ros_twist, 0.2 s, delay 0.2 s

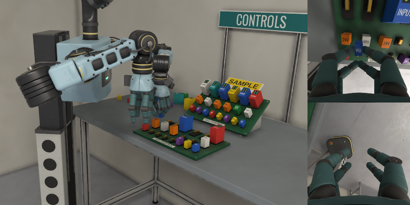R 297 -385 222, 0 0 -100, -10 -99 0, 36, tips 18 -26 131, 19 26 131, -19 26 131, -19 -26 131. L 335 23 97, -2 2 -100, 77 -64 -3, 9, tips 19 12 129, 19 -13 130, -19 -6 127, -19 4 127. Base. Camera 379 -1309 541, -5 96 -28, 100 6 2

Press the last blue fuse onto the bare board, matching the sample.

right_twist: {linear: {x: 0.000, y: 0.000, z: 0.000}, angular: {x: 0.00, y: 0.00, z: 0.00}}
right_gripper: {position: 0.036}
right_thumb: {thumb_x: 0.000, thumb_y: 0.000, thumb_z: 0.000}
right_index: {index_x: 0.000, index_y: 0.000, index_z: 0.000}
right_middle: {middle_x: 0.000, middle_y: 0.000, middle_z: 0.000}
right_ring: {ring_x: 0.000, ring_y: 0.000, ring_z: 0.000}
left_twist: {linear: {x: -0.009, y: -0.044, z: -0.076}, angular: {x: -0.02, y: 0.00, z: -0.01}}
left_gripper: {position: 0.000}
left_thumb: {thumb_x: 0.000, thumb_y: 0.000, thumb_z: 0.000}
left_index: {index_x: 0.000, index_y: 0.000, index_z: 0.000}
left_middle: {middle_x: 0.000, middle_y: 0.000, middle_z: 0.000}
left_ring: {ring_x: 0.000, ring_y: 0.000, ring_z: 0.000}
cmd_vel: {linear: {x: 0.000, y: 0.000}, angular: {z: 0.00}}
